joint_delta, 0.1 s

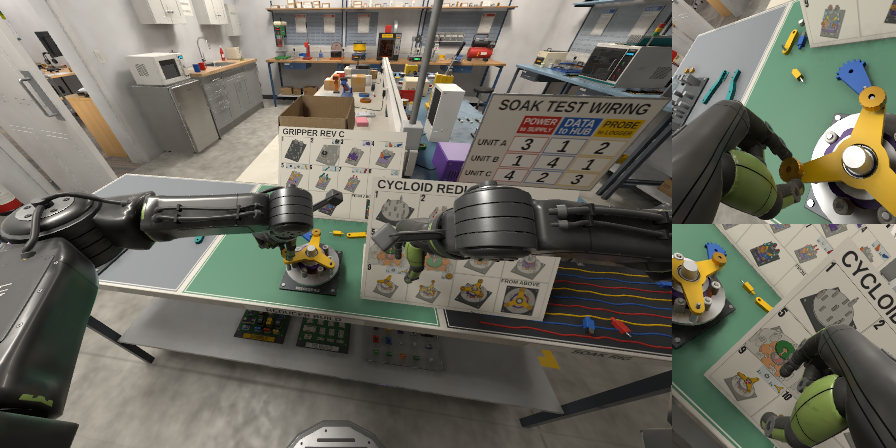R joints 95 49 -78 139 67 -93 81, 379 -131 1052, 0 0 -100, 99 11 0, 25, tips 15 19 124, 15 75 125, 7 44 74, -10 40 66, -21 39 59. L joints 92 30 -92 113 59 -108 118, 472 123 986, 0 0 -100, -78 -63 -1, 11, tips 15 -28 124, 16 -63 126, 7 -45 63, -10 -43 56, -22 -41 51. Torso joints 420. Base. Head 0 41. Camera 107 -1 1397, 75 0 -66, 0 -100 0

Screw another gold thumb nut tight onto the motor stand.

R504500503499506498499499t500501500i500501501m500500500r500500500l500500500 L529507464508511538496489t502486496i502513495m500500500r500500500l500500500 T497 B500500500 E501500
